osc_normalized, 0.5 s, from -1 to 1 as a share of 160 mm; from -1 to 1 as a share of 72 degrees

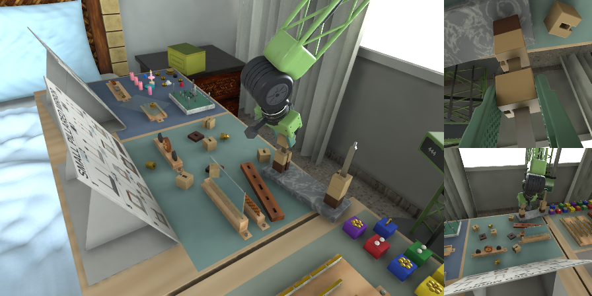R 727 23 126, -40 -33 -86, 63 -78 0, 35. Base. Camera 957 686 585, -6 -80 -59, -100 4 4

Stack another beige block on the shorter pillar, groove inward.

[0.001, -0.003, -0.164, 0.000, 0.000, 0.000, 1.00, 0.000, 0.000, 0.000]
